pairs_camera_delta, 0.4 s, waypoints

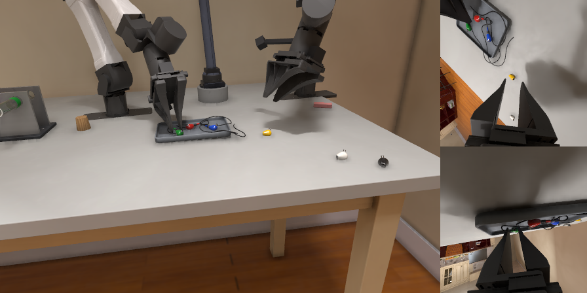R -103 -46 684, 34 87 -36, 91 -22 34, 18. L 118 -119 677, -34 93 13, 79 21 57, 30. Camera 1047, -4 -92 -40

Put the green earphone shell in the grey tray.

R: position x=-4 y=-29 z=-7 rotation rx=+0.9 ry=-0.6 rz=+1.4 grip=-1 | L: grip=-1
